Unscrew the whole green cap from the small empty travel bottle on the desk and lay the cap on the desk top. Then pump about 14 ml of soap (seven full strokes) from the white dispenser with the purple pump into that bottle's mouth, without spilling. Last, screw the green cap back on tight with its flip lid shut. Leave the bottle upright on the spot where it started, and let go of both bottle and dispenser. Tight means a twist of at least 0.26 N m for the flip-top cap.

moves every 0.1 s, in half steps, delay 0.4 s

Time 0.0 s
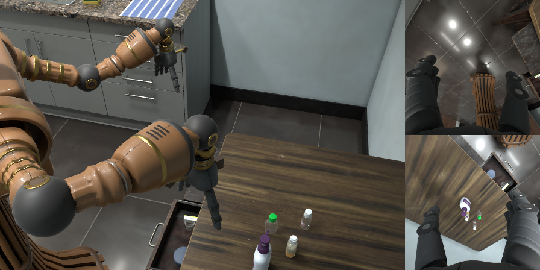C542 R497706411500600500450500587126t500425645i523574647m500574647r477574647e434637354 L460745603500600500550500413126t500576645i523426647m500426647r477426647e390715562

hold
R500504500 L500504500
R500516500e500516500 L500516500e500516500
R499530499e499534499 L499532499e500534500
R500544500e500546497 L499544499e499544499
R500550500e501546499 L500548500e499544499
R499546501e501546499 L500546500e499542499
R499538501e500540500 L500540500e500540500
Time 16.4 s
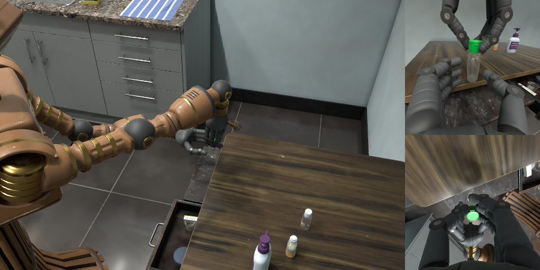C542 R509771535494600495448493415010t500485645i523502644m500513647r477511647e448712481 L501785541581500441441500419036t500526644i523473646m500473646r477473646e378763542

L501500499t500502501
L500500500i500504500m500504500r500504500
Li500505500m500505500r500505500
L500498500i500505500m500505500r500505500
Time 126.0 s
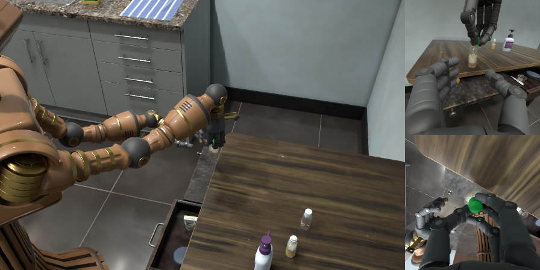C542 R505771536495600507529508405012t500490642i523514646m500520646r477493639e443729479 L488784551581500441441498419051t500535645i523467646m500467646r477467647e366770545

hold
hold
hold
hold
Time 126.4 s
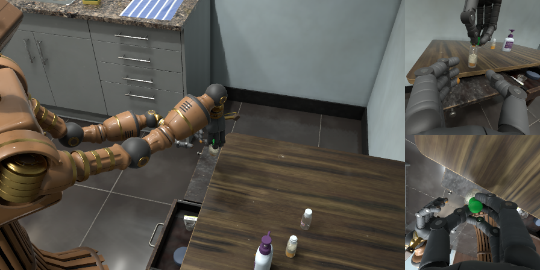C542 R505771536495600507529508405012t500490642i523514646m500520646r477493639e443729479 L488784551581500441441498419051t500535645i523467646m500467646r477467647e366770545

hold
hold
hold
hold
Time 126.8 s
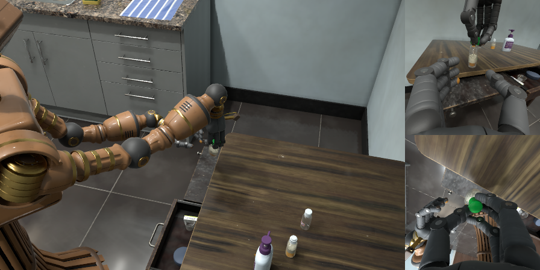C542 R505771536495600507530508405012t500490642i523514646m500520646r477493639e443729479 L488784551581500441441498419051t500535645i523467646m500467646r477467647e366770545

hold
hold
hold
hold
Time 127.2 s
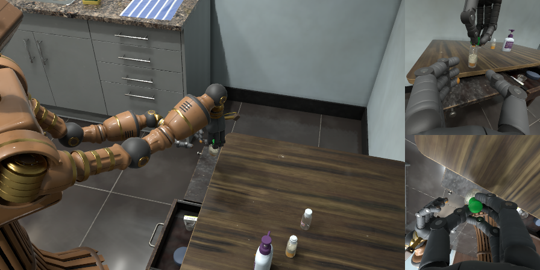C542 R505771536495600507530508405012t500490642i523514646m500520646r477493639e443729479 L488784551581500441441498419051t500535645i523467646m500467646r477467647e366770545

hold
hold
hold
Rt500518491m500480492
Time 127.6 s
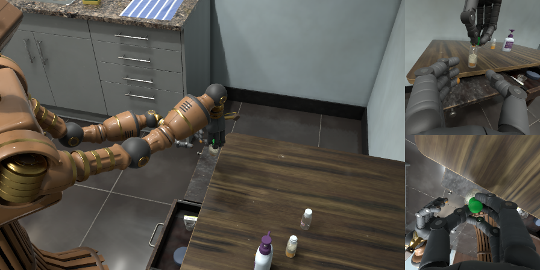C542 R505771536495600507530508405012t500490642i523514646m500520646r477493639e443729479 L488784551581500441441498419051t500535645i523467646m500467646r477467647e366770545

hold
hold
R514500494501496496500
R531504486506490491500
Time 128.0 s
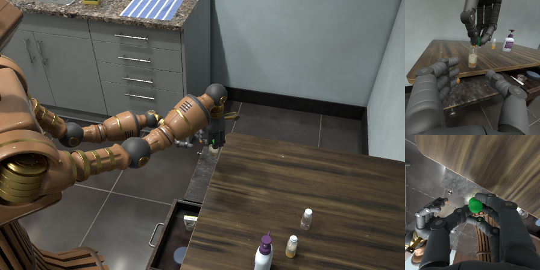C542 R505771536495600507530508405012t500490642i523514646m500520646r477493639e443729479 L488784551581500441441498419051t500535645i523467646m500467646r477467647e366770545

R553506471507486487500
R572506458508482483500 L499498499
R583504447508478480500
R589504441507476479500
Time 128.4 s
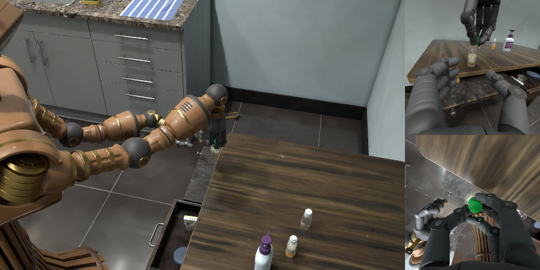C542 R508771536497600508532508406012t500490643i523513646m500519646r477493639e443729478 L487784552581500441441498419051t500535645i523467646m500467646r477467647e366770545

R587504431504474476500
R583502421500472477500
R574500410497472480500
R567498400493474485500
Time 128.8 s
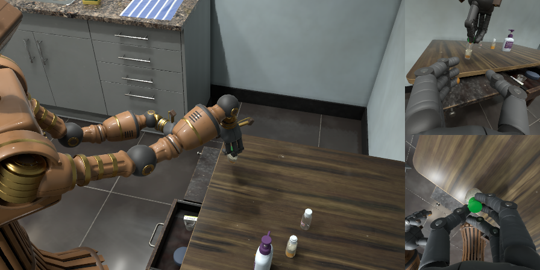C542 R524773525508599514547508412012t500490643i523513646m500519646r477493639e448730471 L487784551581500441441498419051t500535645i523467646m500467646r477467647e366770545

R556502392489472489500
R547500386486472492500 L500498497
R533500384486472497500
R523498382484472502500
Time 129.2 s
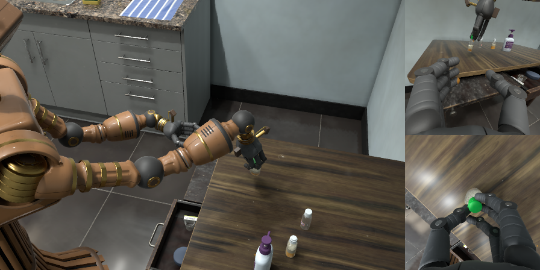C542 R541773510520597516563500422012t500490643i523513646m500519646r477493639e455732460 L487784552581500441441498419051t500535645i523467646m500467646r477467647e366770545

R512500385483472506500
R502500390483474511500
R496500401486476511500 L499500501
R494500418490480510500
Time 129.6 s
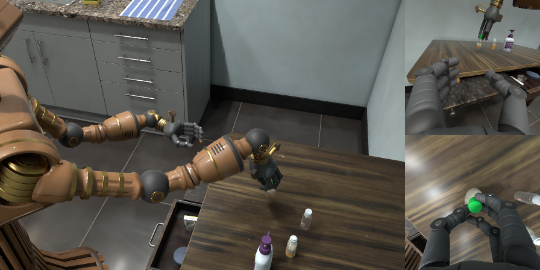C542 R552773482522597511580489441012t500490643i523513646m500519646r477493639e460733447 L487784551581500441441498419051t500535645i523467646m500467646r477467647e366770545

R494508443492486509500
R495512468494492506500
R497516486497496503500
R497516494 L500498500
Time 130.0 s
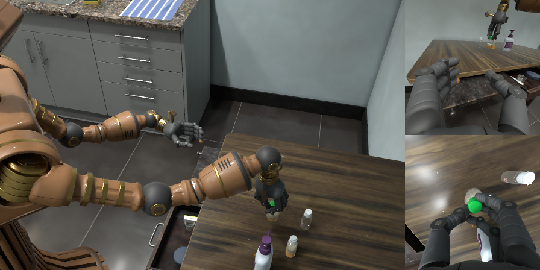C542 R552773461514599504590489457012t500490643i523513646m500519646r477493639e463732435 L487784551581500441441498419051t500535645i523467646m500467646r477467647e366770545

R499512499
R500510497
hold
L499500499
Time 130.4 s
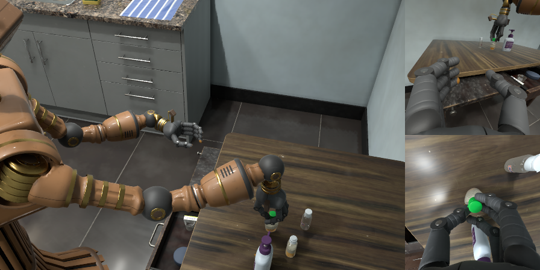C542 R551777452509600501593491465012t500490643i523513646m500519646r477493639e464733431 L487784552581500441441498419051t500535645i523467646m500467646r477467647e366770545

hold
hold
hold
R500500503 L497498503
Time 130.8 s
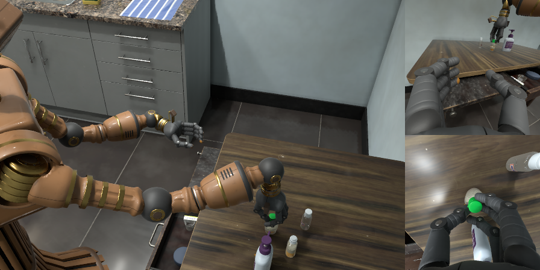C542 R551779452509600501593491465012t500490643i523513646m500519646r477493639e463733431 L488784551581500441441498419051t500535645i523467646m500467646r477467647e366769545

hold
R500502500
R500502500t500512495i500489496m500487496
Rt500502499i500498499m500498499 L501500499
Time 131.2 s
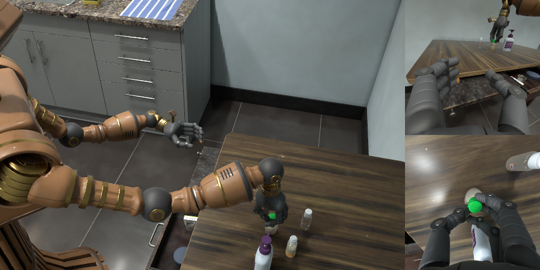C542 R551779451509600501593491464012t500490643i523513646m500519646r477493639e463733431 L488784551581500441441498419051t500535645i523467646m500467646r477467647e366770545

Rt500499500i500501500m500501500r500501500
R500500500t500498500i500502500m500502500r500503501
Rt500497500i500503500m500503500r500505501
Rt500493500i500506500m500506500r500511502
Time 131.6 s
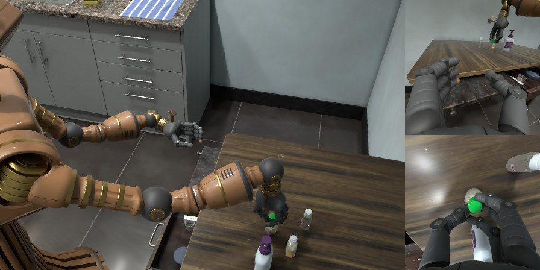C542 R551779452509600501593491465013t500489643i523514646m500520646r477493639e463733431 L487784552581500441441498419051t500535645i523467646m500467646r477467647e366770545

Rt500482501i500515500m500515500r500525505
Rm500512500r500523505
R500496500i500507500m500505500r500522504
R500488500m500498500
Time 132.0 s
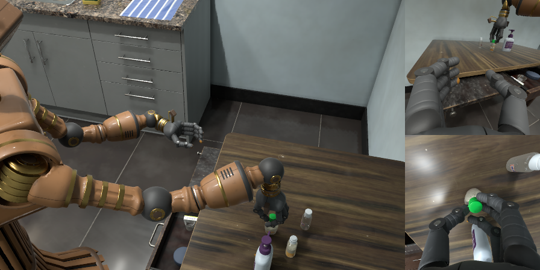C542 R552779452509600501593491465019t500486643i523517646m500523647r477497640e463733431 L487784551581500441441498419051t500535645i523467646m500467646r477467647e366770545

R500476503t500498500m500495500r500508501
R499462510500500497500
R495450520500498492500t500493500i500507500m500504500r500510500
R489440537498498484500t500491500i500509500m500507500r500511500
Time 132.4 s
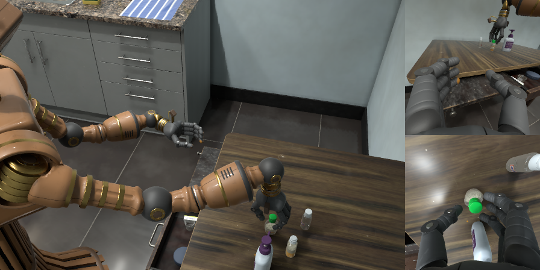C542 R552779452509600501593491465046t500471645i523529647m500534647r477523646e464733431 L488784551581500441441498419051t500535645i523467646m500467646r477467647e366770545

R481436551501498479500m500507500 L497498500
R468434561504500476500
R461438560504500476500
R458446551505500477500
